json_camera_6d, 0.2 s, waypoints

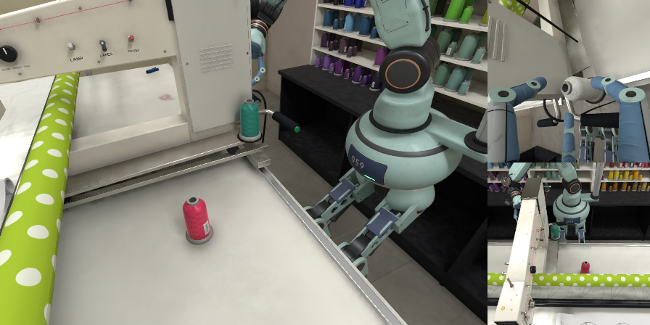R -19 -266 817, -39 91 -17, 33 31 89, 75, tips 0 -46 147, 40 23 147, -39 23 147. Camera 1216, -4 -81 -59
{"arm": {"position": [-0.019, -0.266, 0.817], "rotation": [-0.861, -0.293, 0.416, 0.327, 0.308, 0.893], "gripper": 0.075, "thumb": [0.000, -0.046, 0.147], "index": [0.040, 0.023, 0.147], "middle": [-0.039, 0.023, 0.147]}}

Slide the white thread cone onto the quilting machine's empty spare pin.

{"arm": {"position": [-0.006, -0.299, 0.819], "rotation": [-0.862, -0.291, 0.416, 0.328, 0.308, 0.893], "gripper": 0.076, "thumb": [0.000, -0.046, 0.147], "index": [0.040, 0.023, 0.147], "middle": [-0.040, 0.023, 0.147]}}
